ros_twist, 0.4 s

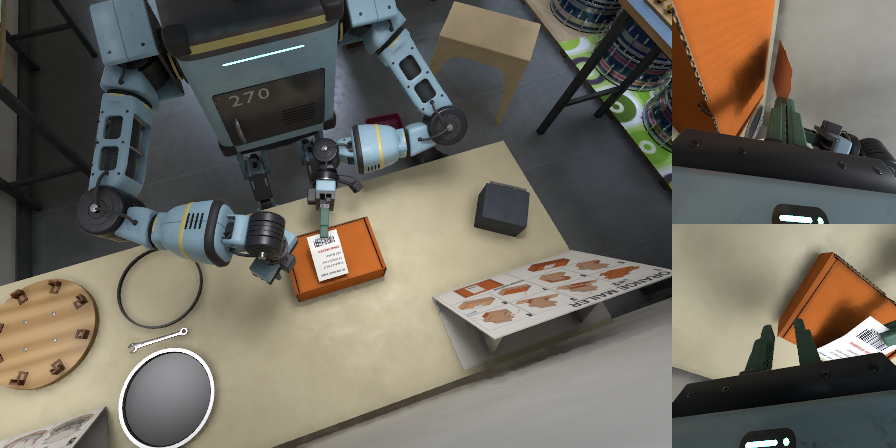R 453 -100 991, 0 0 -100, -67 74 0, 26. L 393 25 976, 92 -33 -19, 20 -1 98, 0. Base. Camera 761 -57 1873, -39 12 -91, 31 95 -1

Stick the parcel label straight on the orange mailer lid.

right_twist: {linear: {x: 0.036, y: 0.177, z: -0.022}, angular: {x: 0.00, y: 0.00, z: -1.12}}
right_gripper: {position: 0.026}
left_twist: {linear: {x: -0.017, y: 0.001, z: -0.061}, angular: {x: 0.00, y: 0.00, z: 0.00}}
left_gripper: {position: 0.000}
cmd_vel: {linear: {x: 0.000, y: 0.000}, angular: {z: 0.000}}
